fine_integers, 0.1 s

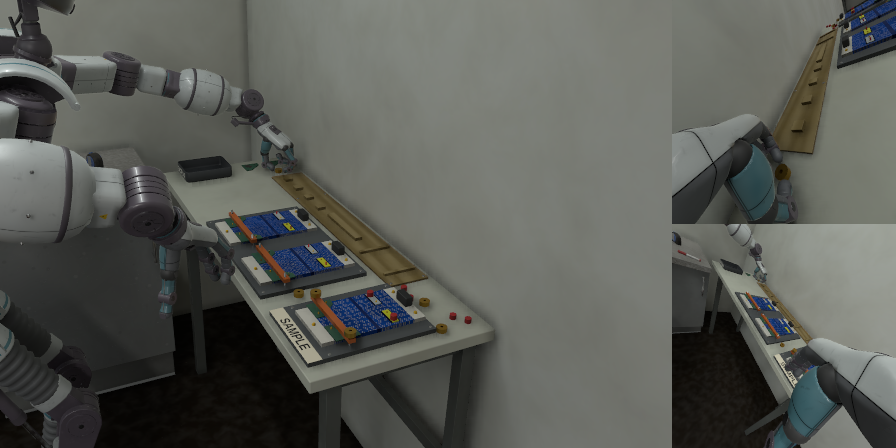R 297 -532 195, 0 0 -100, 83 56 0, 119, tips 21 -14 152, 30 130 154, 6 130 155. L 862 474 -8, 3 -2 -100, -64 77 -4, 18, tips 24 -32 134, 25 -85 135, 9 -54 93. Base. Camera 49 -1585 824, 41 81 -42, 90 -44 2
29668,-53190,19496,14665,27770,73,11900,2130,-1359,15191,2994,12961,15359,575,13028,15451,86176,47374,-789,-10606,29345,-528,1761,2411,-3164,13375,2526,-8513,13541,882,-5415,9291,0,0,0

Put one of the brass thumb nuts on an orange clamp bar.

29678,-53185,19509,14667,27770,72,11900,2124,-1353,15192,2996,12954,15362,572,13022,15453,86175,47389,-778,-10609,29342,-531,917,2412,-3875,13375,2628,-7848,13541,884,-5420,9242,-8,12,-2
